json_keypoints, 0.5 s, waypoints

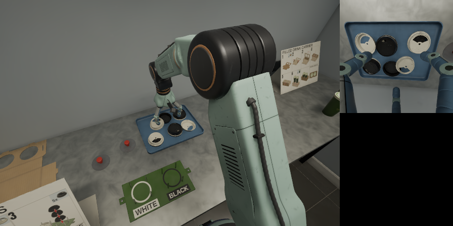R 528 -27 149, 3 -7 -100, 50 86 -5, 107, tips 0 -62 147, 53 31 147, -53 31 147. Base. Camera 46 176 685, 64 -30 -71, -42 -91 0
{"arm": {"points": [523.6, -18.6, 268.8, 495.5, -82.0, 152.1, 559.6, 27.3, 146.2], "thumb": [0.0, -61.6, 146.6], "index": [53.2, 30.5, 146.9], "middle": [-53.2, 30.5, 146.9]}, "base": [0.0, 0.0, 0.000]}

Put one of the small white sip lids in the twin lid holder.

{"arm": {"points": [572.8, 26.6, 200.1, 556.7, -41.0, 88.1, 612.4, 52.3, 77.0], "thumb": [0.0, -50.2, 146.4], "index": [45.8, 26.7, 146.8], "middle": [-45.8, 26.7, 146.8]}, "base": [-0.6, -0.3, 0.000]}
